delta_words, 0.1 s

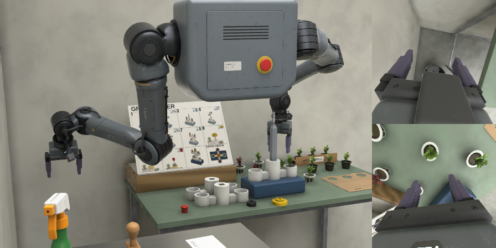R 393 490 2020, 0 100 0, 89 0 -45, 66. L -446 473 1671, -14 90 41, 95 0 32, 94. Base. Camera 624, 0 18 98, 100 2 0

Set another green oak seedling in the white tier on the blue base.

R ccw 1 L right 0 tipaway 0 B537476501
